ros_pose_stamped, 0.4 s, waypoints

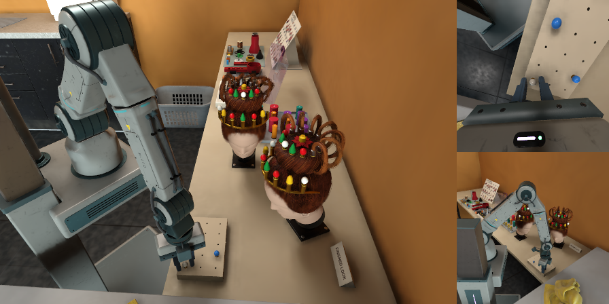R 49 -396 -17, 0 0 -100, 90 -45 0, 24. Base. Camera -176 -779 674, 57 55 -61, 68 -74 -2
pose: {position: {x: 0.0491, y: -0.3959, z: -0.0167}, orientation: {x: -0.850, y: -0.527, z: 0.001, w: 0.002}}
gripper: {position: 0.0241}
base: {forward: 0.0000, left: 0.0000, turn_left: 0.000}

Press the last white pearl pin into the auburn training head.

pose: {position: {x: 0.0489, y: -0.3958, z: -0.0164}, orientation: {x: -0.850, y: -0.527, z: 0.001, w: -0.003}}
gripper: {position: 0.0025}
